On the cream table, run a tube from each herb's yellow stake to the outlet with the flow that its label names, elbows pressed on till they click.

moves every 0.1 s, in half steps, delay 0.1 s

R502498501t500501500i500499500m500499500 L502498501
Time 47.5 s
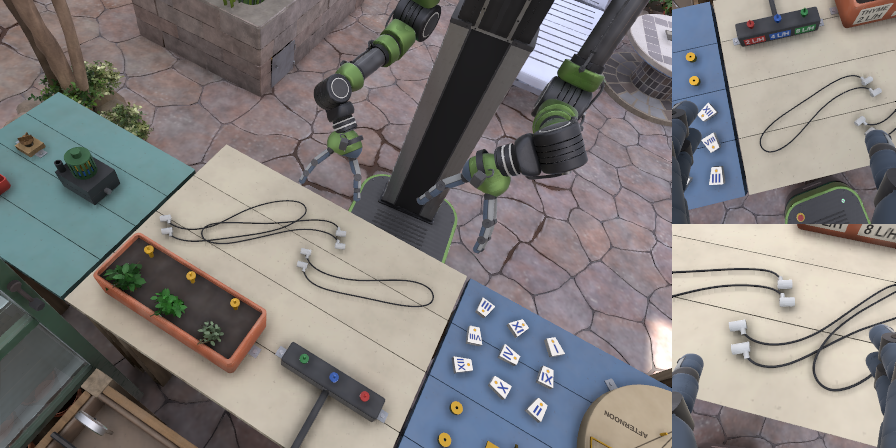C557 R527722421477569432403489521126t500425646i512574647m488574647e578662527 L582674368465585461433506574126t500575645i512426647m488426647e655657446

R493494500503504502500t500509500i500491500m500491500 L510494492497496501500
R478486497511510505500t500512500i500488500m500488500 L523486477496492502500
R455470492519522510500t500511500i500489500m500489500 L543472452491484503500
R434450488526534515500t500510499i500490499m500490499 L565458430487478506500
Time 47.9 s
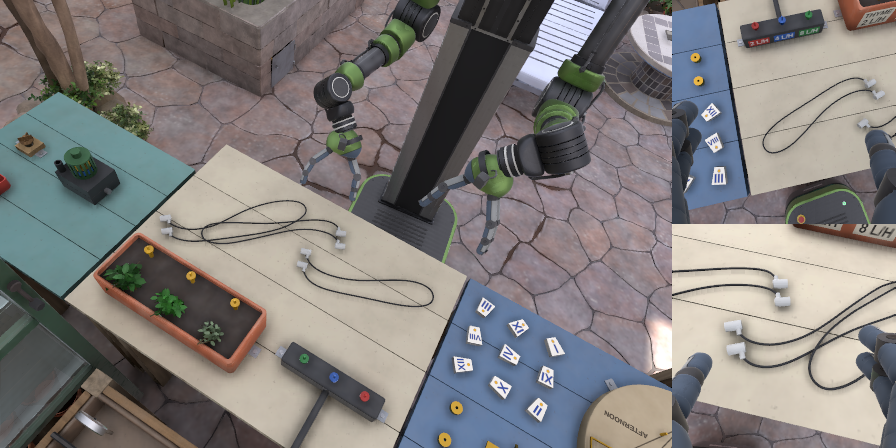C557 R524720421473572436404486525109t500436646i512562647m488562647e577662526 L585672365466584458430507571126t500575645i512426647m488426647e655657446

R422428484527546518500t500511500i500489500m500489500 L583450418483472508500
R416412486523554520500t500511500i500489500m500489500 L592446414482470510500
R419400488516558520500t500512500i500488500m500488500 L598444416480468508500
R424390488508560520500t500511500i500489500m500489500 L602442421480468506500
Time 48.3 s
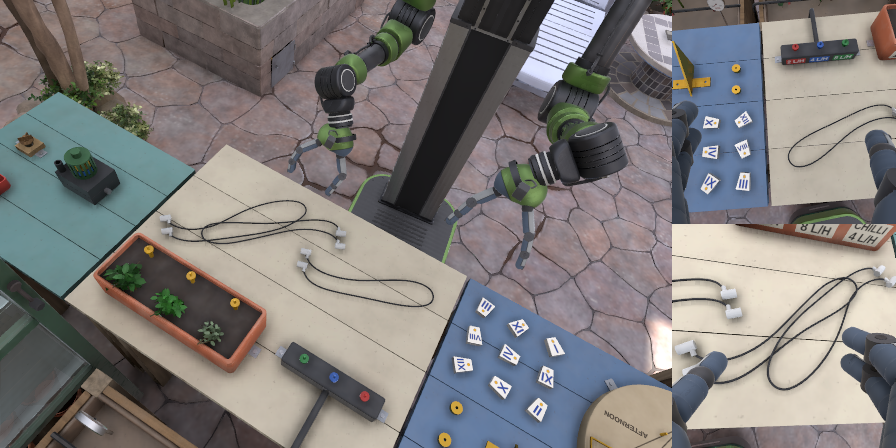C557 R510708418451576457416472547084t500449646i512550647m488550647e573663522 L598664351470578445419509558126t500575645i512426647m488426647e659656443

R438396493502556516500t500511500i500489500m500489500 L606442426480468506500
R453410495497546512500t500511500i500488500m500488500 L608442430481468504500
R471436497496532509500t500512500i500488500m500488500 L612440435481468504500
R486464500497518505500t500512500i500488500m500488500 L613440440481468504500
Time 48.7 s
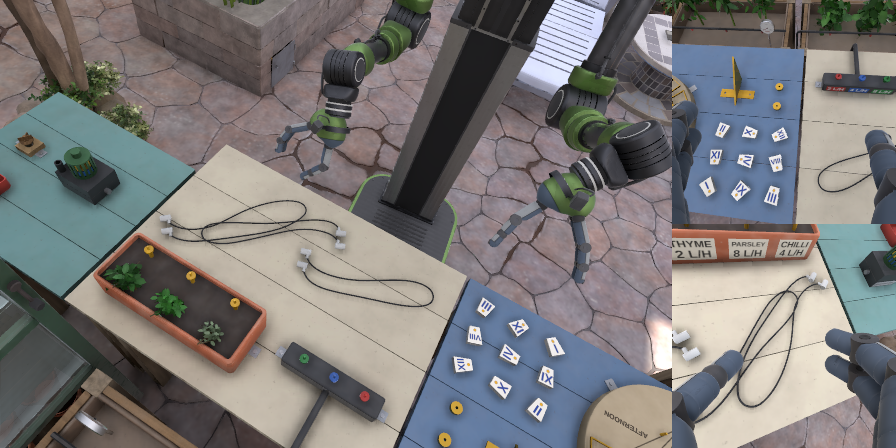C557 R501693417435571473434466567058t500462646i512537647m488537647e570663517 L616654338478571433410512542126t500575645i512426647m488426647e663656441

Rt500512500i500488500m500488500 L607446450481472504500
Rt500513500i500488500m500488500 L589456463484476502500
Rt500502499i500498499m500498499 L560468477489484502500
Rt500514496i500489497m500489497 L533480490
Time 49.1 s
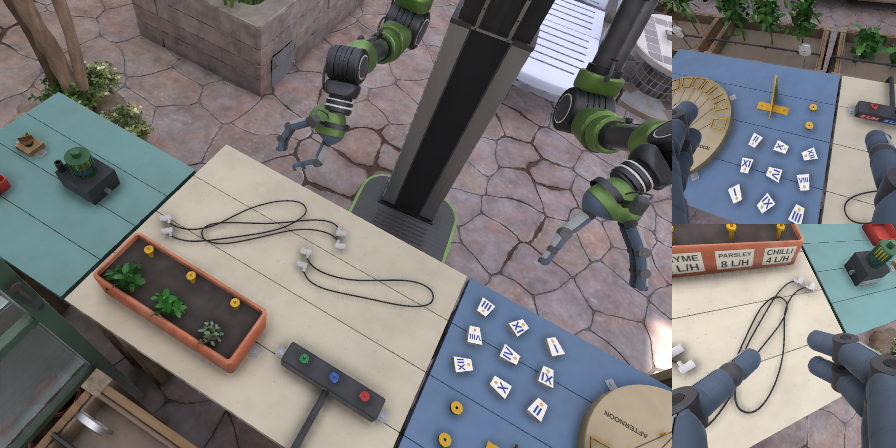C557 R500691417434571475437466570032t500475646i512524647m488524647e569663517 L631647331487564424405514528126t500575645i512426647m488426647e666656440

Rt500505500i500495500m500495500
Rt500514496i500490498m500490498 L503496499
Rt500525488i500480493m500480493
Rt500504499i500497499m500497499
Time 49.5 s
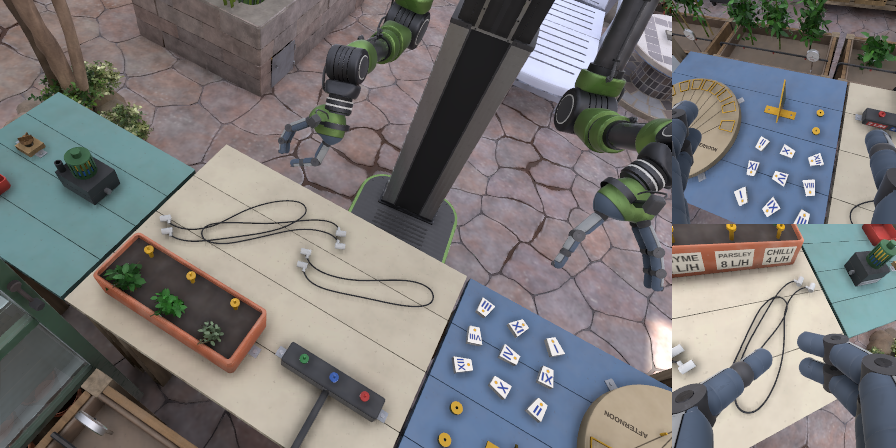C557 R500691417434571475437466570008t500489641i512514644m488514644e569663517 L633646330488563423404514526126t500575645i512426647m488426647e667656439

Rt500491504i500505502m500505502
hold
R501498503 L501498506
hold
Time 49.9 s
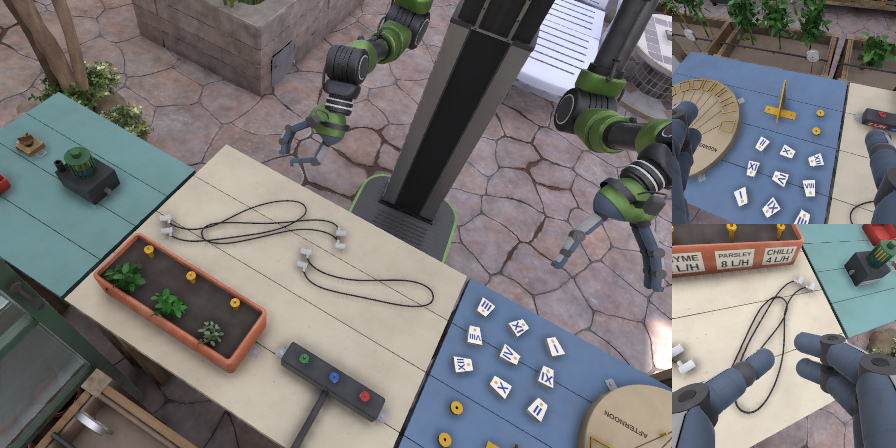C557 R500691417434570475437466570020t500481645i512518646m488518646e569663517 L633646330488563423404514526126t500575645i512426647m488426647e667656439

hold
R501498503
hold
L501498503
hold
B501500500
B507497497
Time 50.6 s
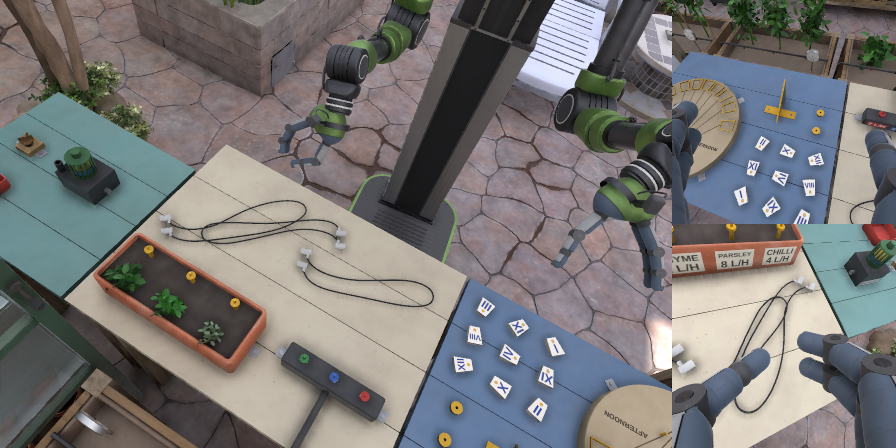C557 R500691418434571475437466570021t500480645i512519646m488519646e569663517 L633646330488563423404514526126t500575645i512426647m488426647e667656440

B517493493
B529489487
B539485483
B547481480
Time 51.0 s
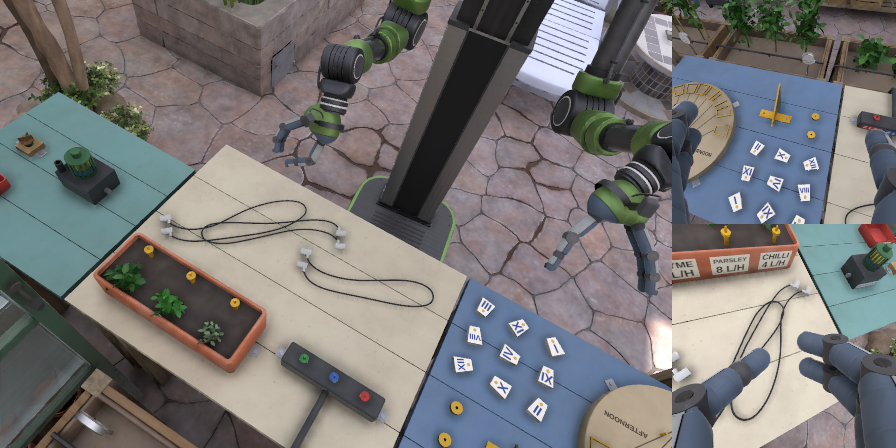C557 R493690416433570476439466571021t500480645i512519646m488519646e562663511 L624645325486563423405513529126t500575645i512426647m488426647e657656430

B551479479
B552479478
B550480478
B546482479
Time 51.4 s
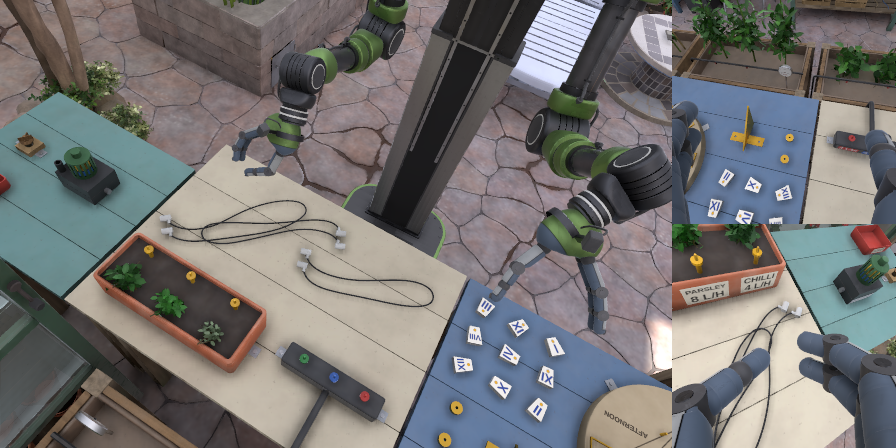C557 R469692407432571481443466575021t500480645i512519646m488519646e545663499 L594646308481563425407514534126t500575645i512426647m488426647e635656413

B539485483
B529488487
B518493492
hold
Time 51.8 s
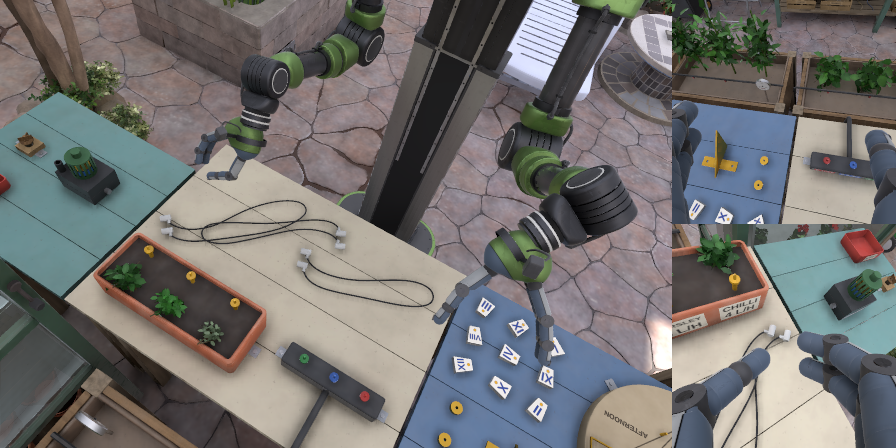C557 R453692403431571484446466577022t500480645i512519646m488519646e535663493 L573646299478563426409514539126t500575645i512426647m488426647e621656404

hold
hold
hold
hold
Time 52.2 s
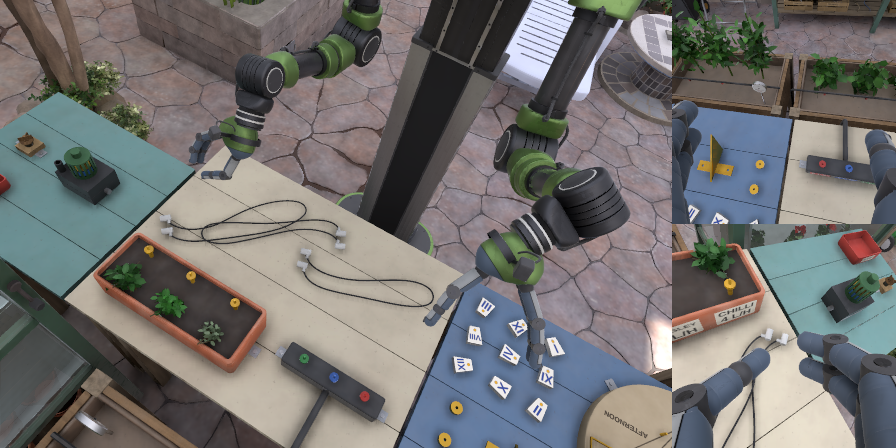C557 R454691404431570484447466577022t500480645i512519646m488519646e535663493 L574645300478563425409514539126t500575645i512426647m488426647e622656403

hold
hold
hold
hold
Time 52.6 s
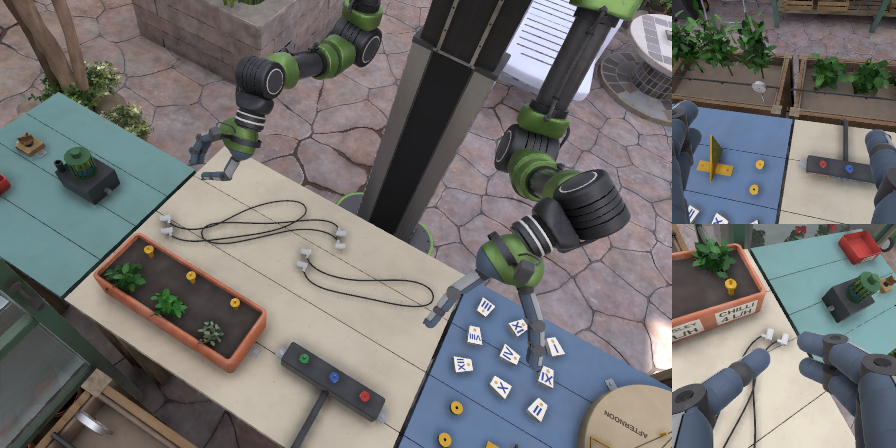C557 R453692403431571484447466577022t500480645i512519646m488519646e535663492 L572646299478563426409514539126t500575645i512426647m488426647e621656403

hold
hold
hold
hold
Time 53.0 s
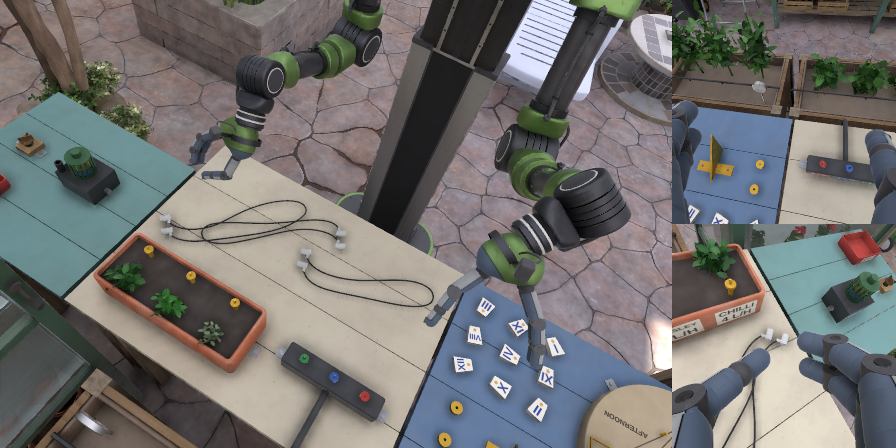C557 R453691404431570484447466577022t500480645i512519646m488519646e535663493 L573646299478563426409514539126t500575645i512426647m488426647e621656403

R499502502 L499500502
R501508503e498510499 L501508503e500510500
R503522504e498524499 L503522504e500524500
R503538504e498540499 L503538504e498540499
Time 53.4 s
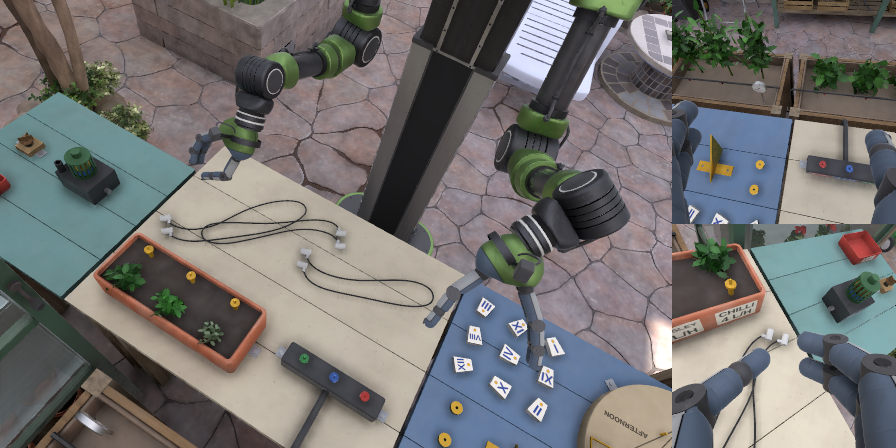C557 R453692403431571484447466577022t500480645i512519646m488519646e535664493 L573646299478563426409514539126t500575645i512426647m488426647e621657403

R501554503e498550499 L501554503e499550502
R500566500e500554500 L499566502e500556504
R500564500e500556500 L499564502e501556503
R501560503e498556499 L501560503e500556500
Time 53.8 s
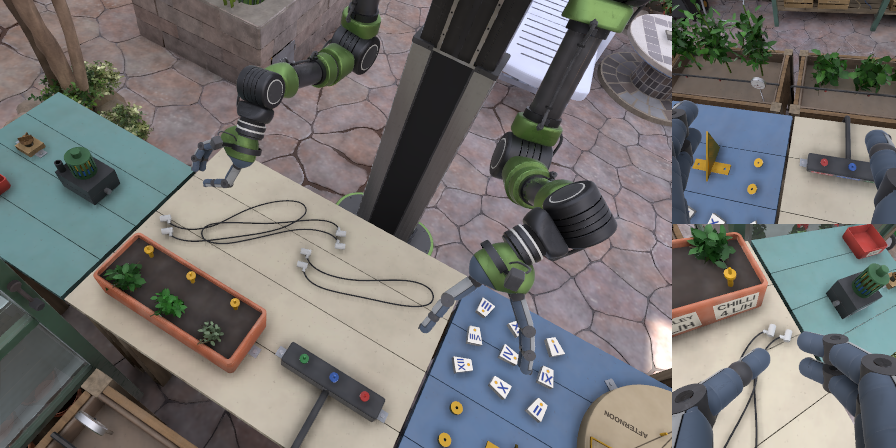C557 R453701403431571484447466577022t500480645i512519646m488519646e535672493 L573655299478563426409514539126t500575645i512426647m488426647e622666404

R501554503e498556499 L501554503e499556497
R501554503e498556499 L503554504e501556498
R501552503e499556497 L501552503e499554497
R501554503e499556497 L501554503e499554497
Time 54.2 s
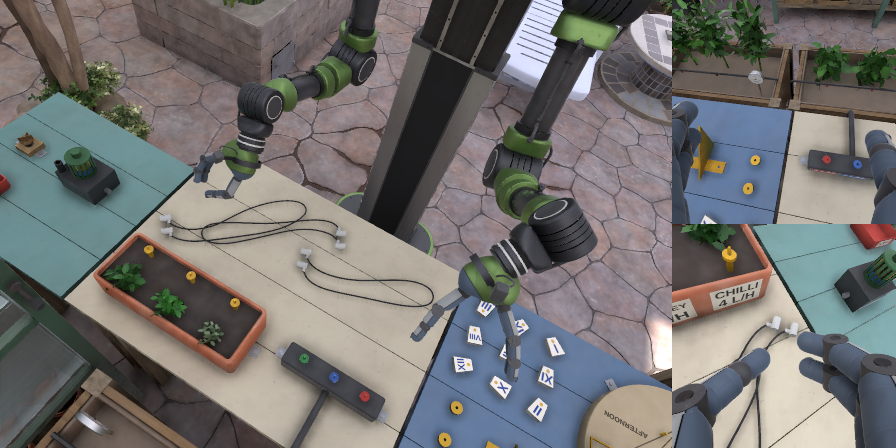C557 R453710404431571484447466577022t500480645i512519646m488519646e535681493 L573665299478563426409514539126t500575645i512426647m488426647e622675404

R501554503e499556497 L501554503e499556497
R501554503e499556497 L501554503e499556497
R500550500e497556496 L501550503e498554495
R502540501e495554496 L502538501e497550492
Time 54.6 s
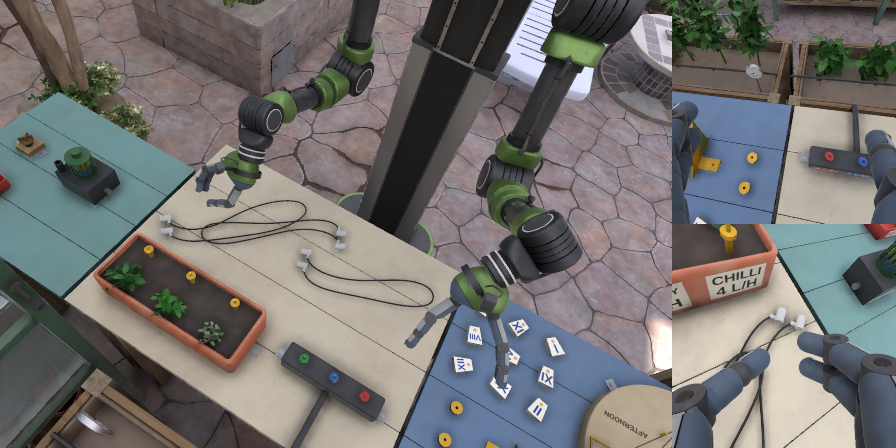C557 R453719404431571484447466577022t500480645i512519646m488519646e535690493 L573674299478563426409514539126t500575645i512426647m488426647e622684404

Re495538496 L502522501e497534492
R501510503
L501502503
hold
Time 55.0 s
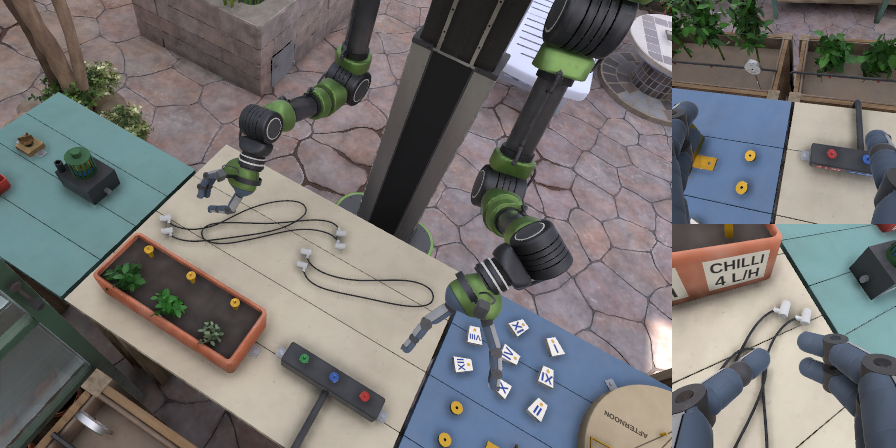C557 R453723403431570484447466577022t500480645i512519646m488519646e535695493 L573678299478563426409514539126t500575645i512426647m488426647e621688403

hold
R478512494
R456528486500502500500
R429550477
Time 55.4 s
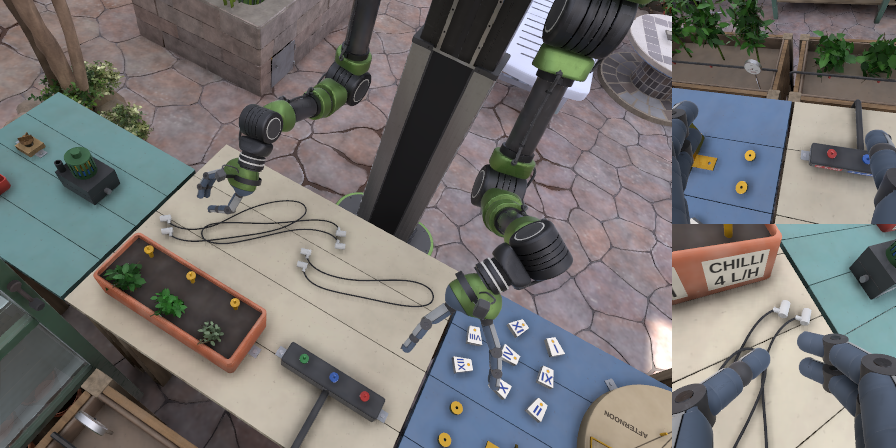C557 R452724403431570484447466577022t500480645i512519646m488519646e534695491 L573678299478563426409514539126t500575645i512426647m488426647e621688403

R419568475
R433568479500498500500
R455558487
R478538494
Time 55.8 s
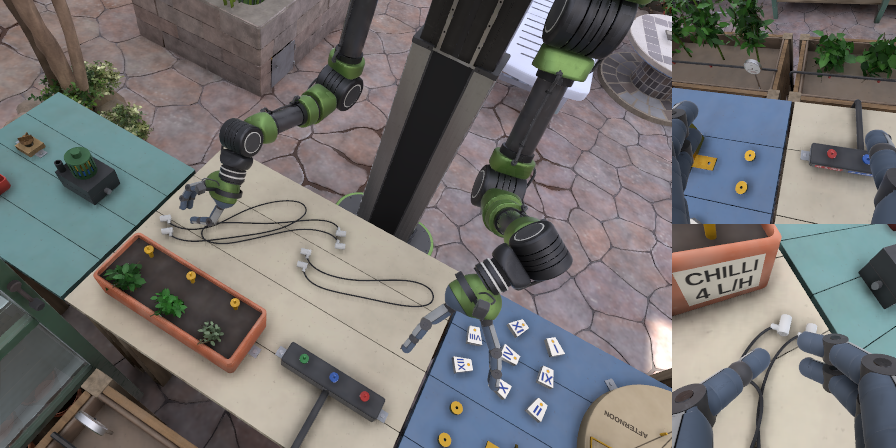C557 R440734399431571484447465577022t500480645i512519646m488519646e527694485 L573678299478563426409514539126t500575645i512426647m488426647e621688403

hold
hold
hold
hold
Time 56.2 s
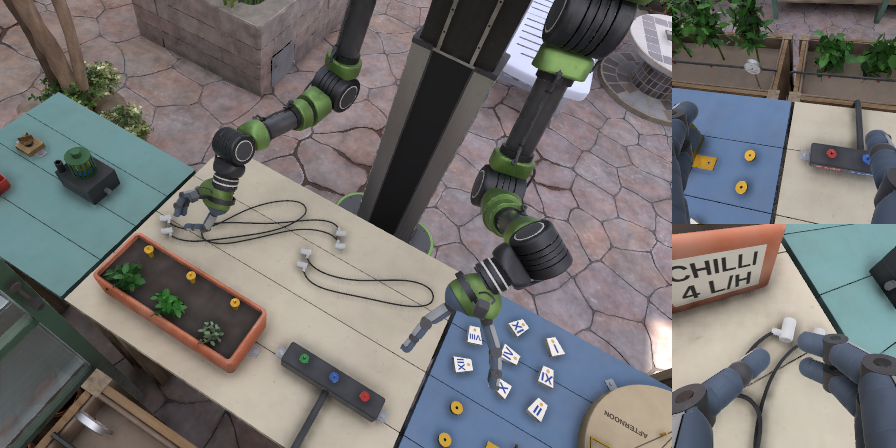C557 R438738398431571484447466577022t500480645i512519646m488519646e527694484 L573678299478563426409514539126t500575645i512426647m488426647e621688403

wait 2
R488502501
R475506497
R457512493
R449518491500502500500
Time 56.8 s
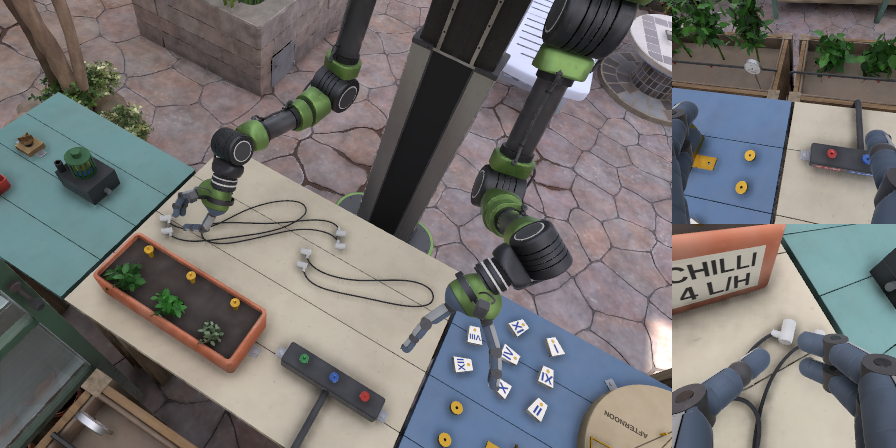C557 R436739398431571484447466577022t500480645i512519646m488519646e525694482 L573678299478563426409514539126t500575645i512426647m488426647e621688403

R444526491500504500500
R449530491
R461532494
R473532496
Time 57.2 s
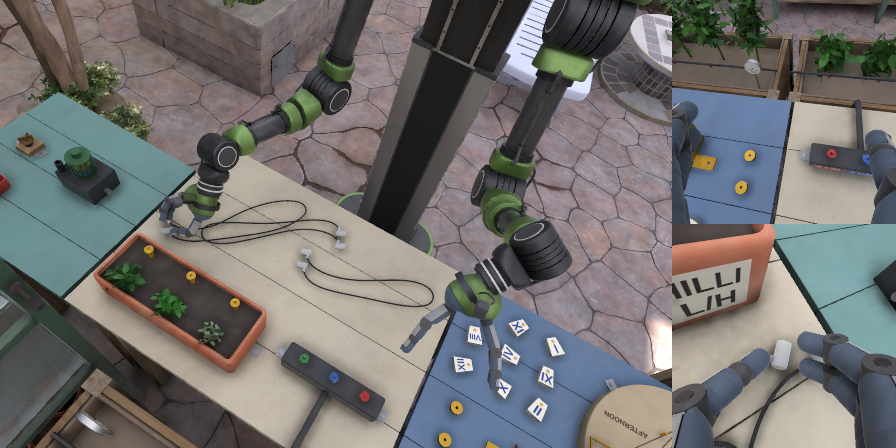C557 R427743396431571485448465578022t500480645i512519646m488519646e519692478 L573678299478563426409514539126t500575645i512426647m488426647e621688403

R485530499
R494526499
R497520501
R502516501
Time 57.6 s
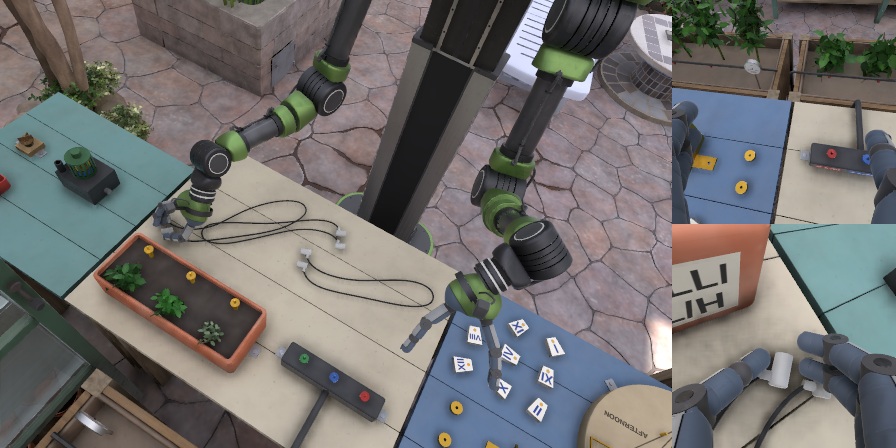C557 R424748396431571485448465578021t500480645i512519646m488519646e517691476 L573678299478563426409514539126t500575645i512426647m488426647e621688403

hold
Rt500498501
hold
Rt500502501i500496500m500496500
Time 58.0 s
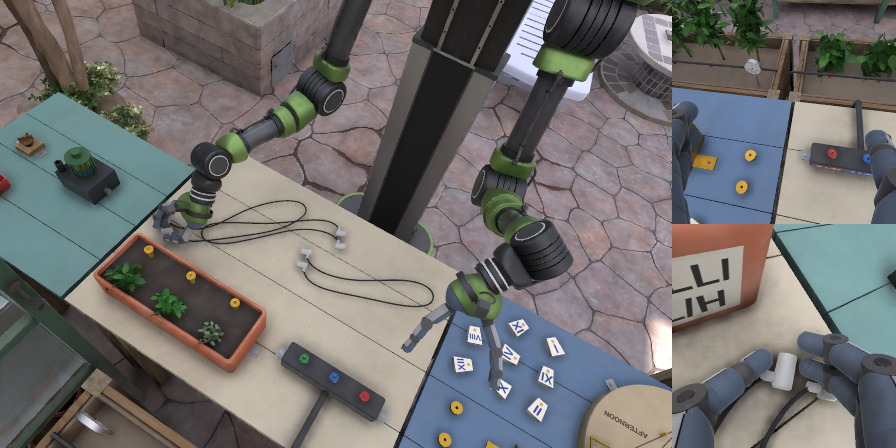C557 R424748395430570484448466578019t500483644i512519646m488519646e517691476 L573678299478563426409514539126t500575645i512426647m488426647e621688403

Rt500502501
Rt500502501
Rt500503501i500496500m500496500
Rt500503501i500496500m500496500
Rt500503501m500501501
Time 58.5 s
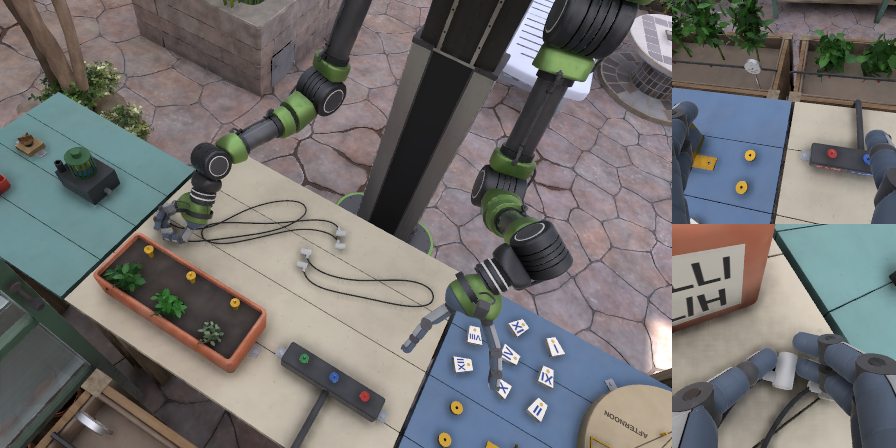C557 R424749395431570484448466578010t500487645i512514646m488515646e517691476 L573678299478563426409514539126t500575645i512426647m488426647e621688403

Rt500499500i500496500m500501500
Ri500496501
Rt500498500i500496500 L499498502
Ri500495500
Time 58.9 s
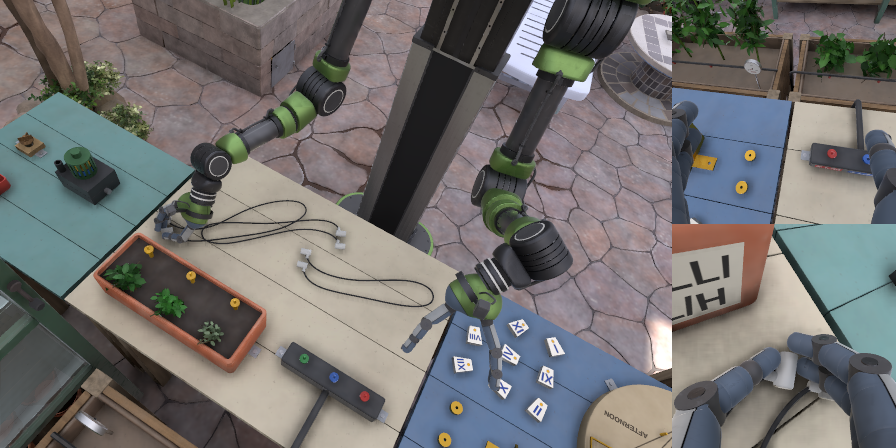C557 R424749395431570485448466578008t500488644i512510647m488516647e517691476 L573678299478563426409514539126t500575645i512426647m488426647e621688403

Rt500498501i500495500
Ri500495500
Ri500495500
Ri500495500
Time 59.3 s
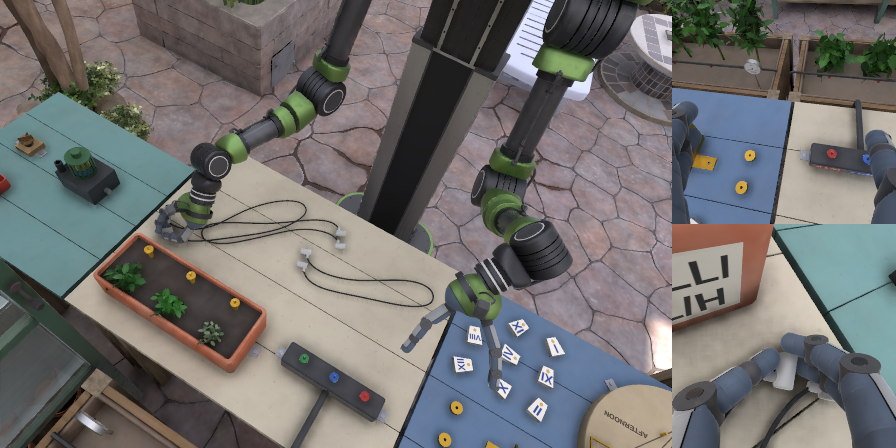C557 R424749395430570485448466578005t500488644i512505647m488516647e517691476 L573678299478563426409514539126t500575645i512426647m488426647e621688403

Rt500504499i500496498m500495499
Rt500510496i500492496m500490497
Rt500515493i500489494m500486495
Rm500486495
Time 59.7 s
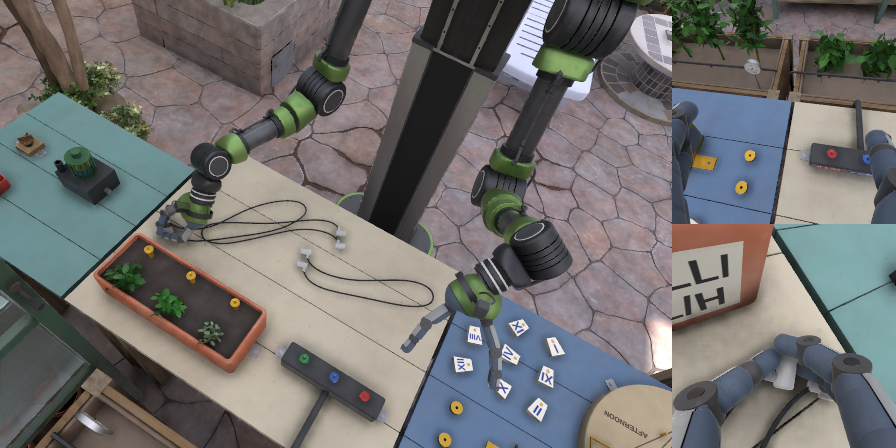C557 R424749395431570485448466578000t500491644i512500645m488515647e517691476 L573678299478563426409514539126t500575645i512426647m488426647e621688403

hold
hold
R502490505i500493496
R503474504499500502500
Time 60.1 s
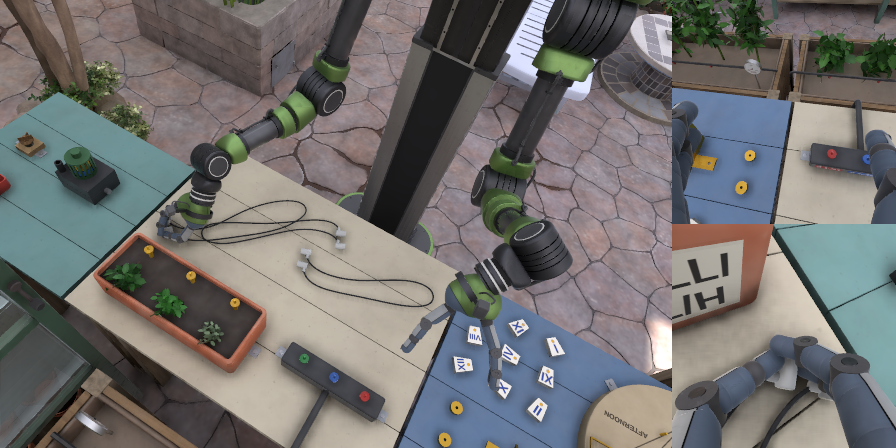C557 R424749395431570485448465578000t500492643i512498644m488515647e517691476 L573678299478563426409514539126t500575645i512426647m488426647e621688403

R504456502502494510500
R507444499504486520500t500507497i500497498m500490496
R511440496515472534500t500503500i500500499m500494498
R516440494525462545500
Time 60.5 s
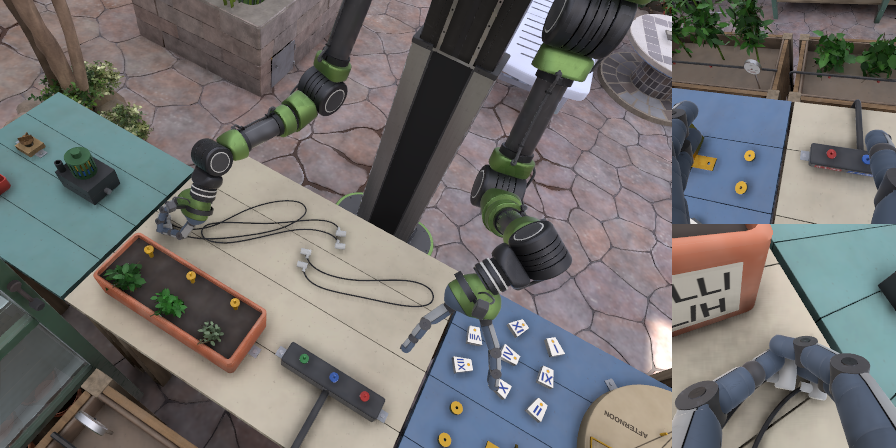C557 R425743395427566483447461575000t500492643i512498644m488515647e519692478 L573678299478563426409514539126t500575645i512426647m488426647e621688403

R520444492533454551500t500504499i500499500
R521446488539450554500m500493498
R525448485541450553500
R528450483541450553500
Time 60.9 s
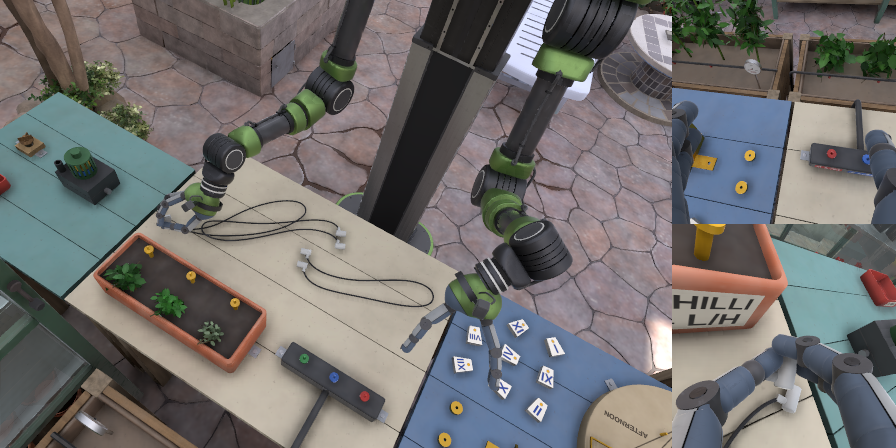C557 R427733394417548473445435552000t500491644i512500645m488515647e524693481 L573678299478563426409514539126t500575645i512426647m488426647e621688403

R531452482542450551500
R533454478545450550500
R534454476545450550500
R537456473547450549500
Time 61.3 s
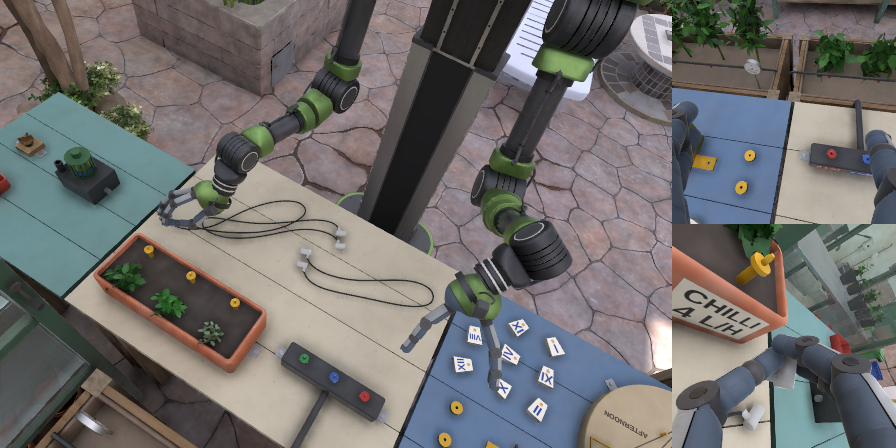C557 R432725390415532459457412519000t500491644i512500645m488515647e527694483 L573678299478563426409514539126t500575645i512426647m488426647e621688403

R538460472548450547500
R538460467550452548500
R538464467551454547500
R539466465551454547500
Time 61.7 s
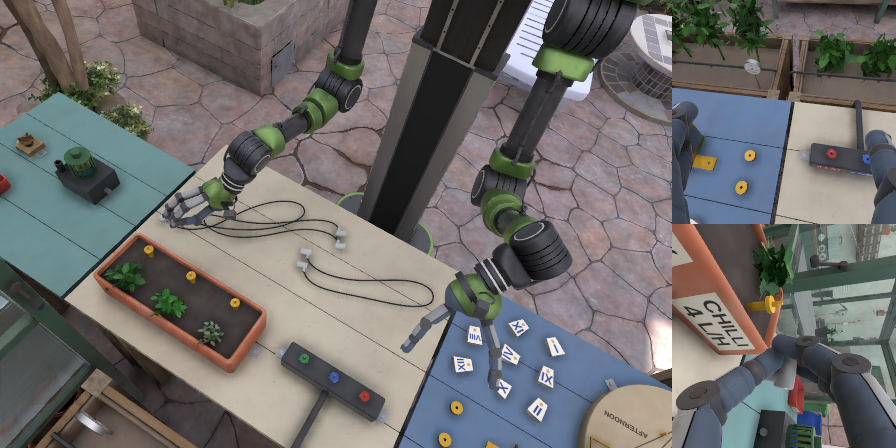C557 R438719384421523443483403485000t500491644i512500645m488515647e529694484 L573678299478563426409514539126t500575645i512426647m488426647e621688403

R539468465554454546500
R538470463554456546500
R537472460556456545500
R535476459557458543500
